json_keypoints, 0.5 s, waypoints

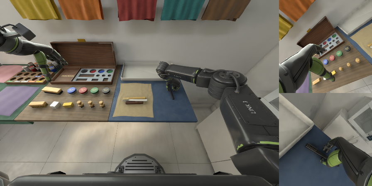R 590 -238 815, 0 0 -100, 6 -100 0, 25, tips 15 27 125, 24 67 125, 6 67 125, -10 40 66, -21 39 59. L 442 361 1088, 0 0 -100, -100 0 0, 96, tips 15 12 123, 21 -106 124, 4 -106 125, -13 -107 122, -28 -104 102. Base. Head 0 49. Camera 101 2 1329, 66 0 -75, 0 -100 0
{"right": {"points": [589.4, -238.8, 935.2, 588.5, -215.6, 815.3, 591.2, -260.9, 815.1], "thumb": [15.2, 26.6, 124.6], "index": [23.8, 67.0, 125.1], "middle": [6.3, 66.9, 125.1], "ring": [-9.9, 40.0, 66.1], "little": [-21.5, 38.9, 59.3]}, "left": {"points": [441.8, 361.2, 1208.3, 383.6, 360.9, 1088.4, 499.6, 361.0, 1088.1], "thumb": [15.0, 12.0, 123.1], "index": [21.1, -105.7, 124.2], "middle": [4.0, -106.2, 125.3], "ring": [-12.5, -106.9, 121.5], "little": [-28.1, -104.4, 102.2]}, "base": [0.0, 0.0, 0.000], "head": [0.002, 0.850]}

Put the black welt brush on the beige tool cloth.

{"right": {"points": [589.4, -238.8, 935.7, 589.1, -224.9, 815.7, 590.7, -251.6, 815.6], "thumb": [15.3, 36.2, 124.7], "index": [23.8, 58.8, 125.1], "middle": [6.3, 57.8, 125.1], "ring": [-10.0, 40.0, 65.7], "little": [-20.9, 38.8, 58.6]}, "left": {"points": [441.9, 361.4, 1208.1, 383.6, 361.1, 1088.3, 499.6, 361.2, 1088.0]}, "base": [-0.1, 0.0, 0.000]}
